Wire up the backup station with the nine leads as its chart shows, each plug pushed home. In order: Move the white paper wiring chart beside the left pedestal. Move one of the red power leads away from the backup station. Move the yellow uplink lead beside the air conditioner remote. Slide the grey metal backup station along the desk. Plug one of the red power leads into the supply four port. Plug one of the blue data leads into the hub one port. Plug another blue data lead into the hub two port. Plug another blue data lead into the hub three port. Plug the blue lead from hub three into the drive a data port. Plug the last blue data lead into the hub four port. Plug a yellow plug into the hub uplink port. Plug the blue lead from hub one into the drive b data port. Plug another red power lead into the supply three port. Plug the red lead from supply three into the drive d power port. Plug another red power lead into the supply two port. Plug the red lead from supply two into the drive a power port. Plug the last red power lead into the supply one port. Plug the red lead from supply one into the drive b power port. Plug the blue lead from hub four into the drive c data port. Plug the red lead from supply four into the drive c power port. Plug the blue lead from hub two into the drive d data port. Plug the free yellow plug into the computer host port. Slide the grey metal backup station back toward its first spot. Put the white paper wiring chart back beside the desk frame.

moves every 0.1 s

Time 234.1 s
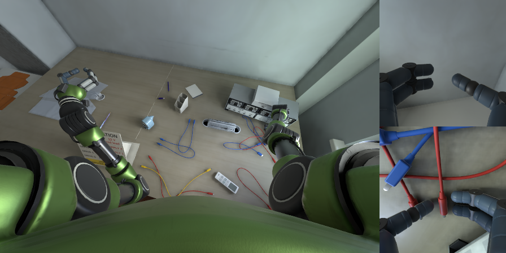C562 R650719351508600502470500596024t500479629i512520630m488521631e596625303 L392587360509487599401489507025t500521629i512479631m488480631e441655253 E500562

Rt500501500i500499500m500498499
R499501499t500505500i500495500m500494499
hold
Ri500495500m500495500
R499501499t500504500i500495500m500495500
Rt500504501i500495500m500495500
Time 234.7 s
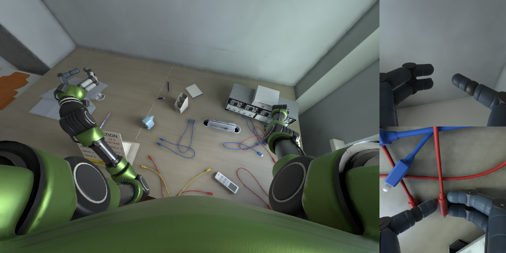C562 R650719351508600502470500596014t500484629i512515630m488515630e596625304 L392587360509487599401489507025t500521629i512479631m488480631e441655253 E500562

Ri500495500m500495500
Rt500501501i500496500m500495500
Rt500503499i500498499m500498499
Rt500508495i500494496m500494496
Rt500514491i500491494m500491494
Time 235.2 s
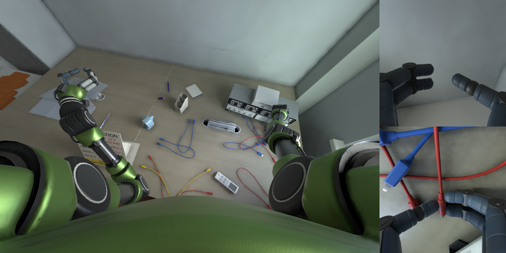C562 R650719351508600502470500596006t500487628i512511630m488510630e596625304 L392587360509487599401489507025t500521629i512479631m488480631e441655253 E500562

Rt500513491i500490494m500490494
Rt500513492
Rt500512493i500490495m500490494
hold
hold
